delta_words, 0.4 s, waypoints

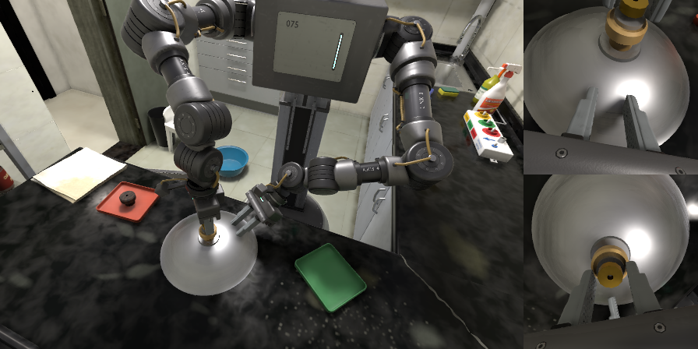R -105 544 402, 0 100 0, -38 0 92, 35. L -29 605 437, -70 63 -33, -43 0 90, 30. Camera 1418, 4 68 74, 100 -6 0

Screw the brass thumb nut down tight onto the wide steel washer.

R left 1 ccw 59 L down 3 near 1 tipaway 0
